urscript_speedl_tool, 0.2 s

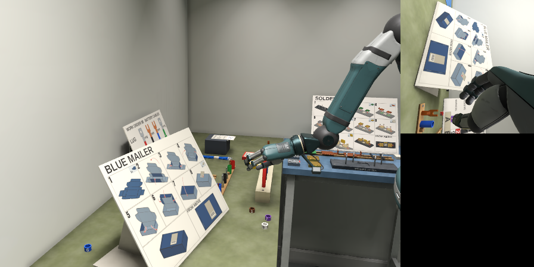R 177 373 1037, -56 64 53, -82 -31 -49, 28, tips 15 25 125, 24 68 126, 7 68 126. Base. Camera 1339, 0 25 97, 100 0 0

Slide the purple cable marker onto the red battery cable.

speedl(in_tool([0.069, 0.006, -0.010, 0.22, 0.61, 0.28]), a=5)
rq_move(180)
set_thumb([0.000, 0.000, 0.000])
set_index([0.000, 0.000, 0.000])
set_middle([0.000, 0.000, 0.000])
set_base([0.000, 0.000, 0.00])
